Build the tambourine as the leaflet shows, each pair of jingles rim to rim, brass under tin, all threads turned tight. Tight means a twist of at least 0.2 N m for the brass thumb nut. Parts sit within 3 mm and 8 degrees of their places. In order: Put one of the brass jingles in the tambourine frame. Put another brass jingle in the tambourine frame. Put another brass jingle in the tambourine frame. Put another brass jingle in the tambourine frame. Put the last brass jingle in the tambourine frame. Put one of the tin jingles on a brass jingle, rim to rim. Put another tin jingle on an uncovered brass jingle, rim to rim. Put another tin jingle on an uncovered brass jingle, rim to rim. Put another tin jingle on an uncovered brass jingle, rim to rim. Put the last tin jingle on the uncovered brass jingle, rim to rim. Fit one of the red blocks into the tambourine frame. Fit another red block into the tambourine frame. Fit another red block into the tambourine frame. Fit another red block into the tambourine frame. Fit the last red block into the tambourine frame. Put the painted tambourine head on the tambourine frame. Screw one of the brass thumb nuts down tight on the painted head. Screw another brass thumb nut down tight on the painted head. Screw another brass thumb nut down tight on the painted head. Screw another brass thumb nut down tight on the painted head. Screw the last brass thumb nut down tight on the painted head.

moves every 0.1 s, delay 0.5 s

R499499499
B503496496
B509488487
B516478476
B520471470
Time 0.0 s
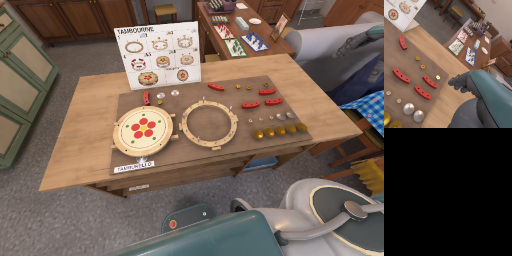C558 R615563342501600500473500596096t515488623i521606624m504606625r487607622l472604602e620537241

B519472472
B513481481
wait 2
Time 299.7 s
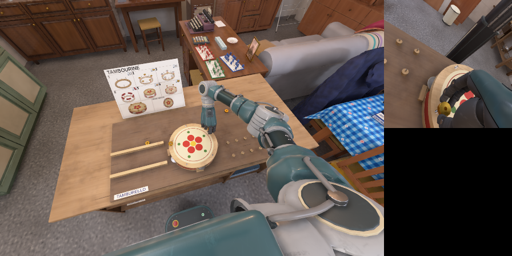C558 R522667353501600500508500400018t515529624i524562626m506562626r490543556l478542551e558596313

Rt501511497m500496498
R499501498i499493498
R499500498t502513497m500495498
Rt502514496i499492498
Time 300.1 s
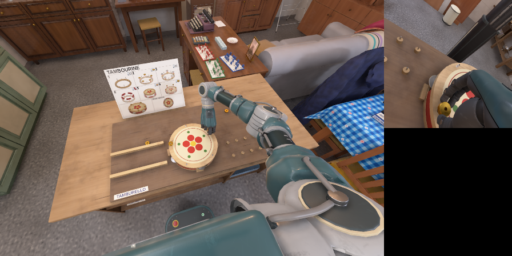C558 R522669353501600500508500400018t515529624i524562625m506562626r490543556l478542551e557596313

Rt501515496
R499499498500501500500t501514496
R499499498500506500500
R499499498500513500500
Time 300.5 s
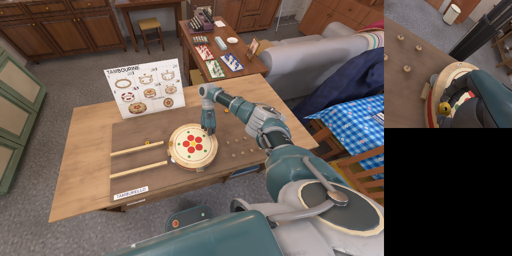C558 R522670353501600500508500400018t515529624i524562625m506561625r490543556l478542551e556596313

R500498499500524500500t501513497i499493498
R500498499501535500500t501512497i499494498m500497499
R500498499501547500500t502511497
R500498499501556500500t502510497
R499497499500560501500t502509498i499495499e543508471
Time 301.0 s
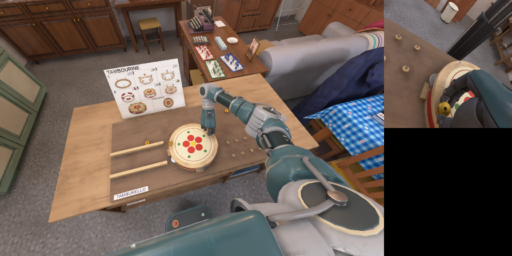C558 R522671353501600500503500400017t515529624i524562625m506561625r490543556l478542551e556596312

R499497499500561501500
R499497499500561500500
R499498499501560500500m500497498
R499498499501557500500t503508498
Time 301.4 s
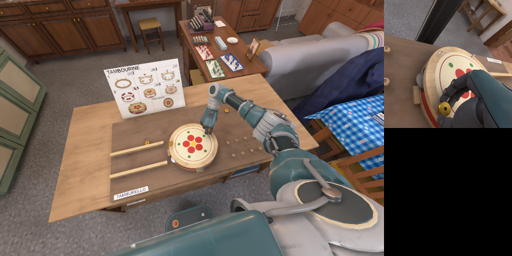C558 R523671353501600500453501412018t514529624i524562625m506562626r490543556l478542551e563599308

R500498499501553500500t503507498i499496498m500497499r499500500
R500498499501551500500r499500501l500500501e519506468
R499498499502550501500e504525460
R499498499502550500500t502511497i498493498m499495498e490537457
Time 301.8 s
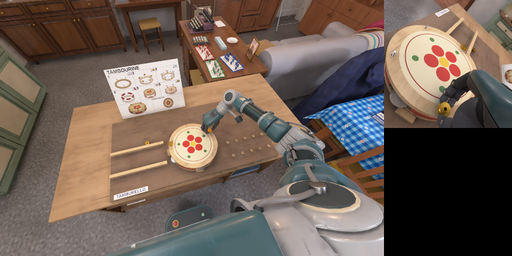C558 R522671353502600499403502476018t514529624i524562626m506562626r490543556l478542551e580602296

R500498499501551499500t502513496i498492498m499494497
R499498499501553499500t503514496r500500499l500500499e466541465
R499498499501556499500
R498498499501559499500
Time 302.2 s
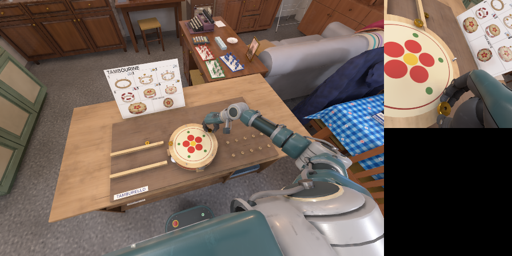C558 R523671353501600499412502547019t515529624i524563625m507563626r490543557l478542552e592602283

R498498499501561499500
R498498499501562498500
R498499498500561498500e432517510
R497499498499561499500e452503529
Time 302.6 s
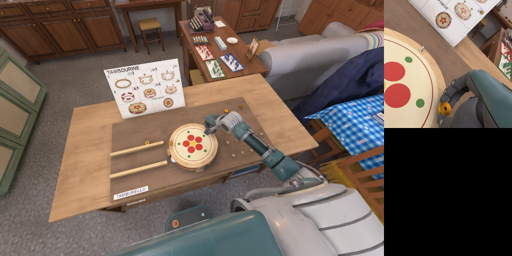C558 R523671353500600499463501593018t515530624i524562626m506562625r489543557l478542551e585617267

R498499498500561499500e460496538
R498499498500561498500
R497499498499561498500
R497499498499561499500
